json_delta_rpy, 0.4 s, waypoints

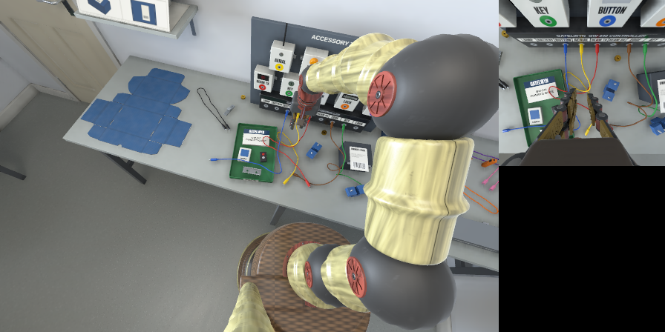R 578 28 194, 18 -4 -98, -21 -98 0, 22. Base. Camera 40 200 909, 43 2 -90, 5 -100 0

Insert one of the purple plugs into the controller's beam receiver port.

{"arm": {"position": {"x": -0.7, "y": -2.1, "z": 0.5}, "rotation": {"roll": 0.1, "pitch": 0.1, "yaw": -0.1}}, "base": {"forward": -12.5, "left": -51.4, "turn_left": 0.1}}
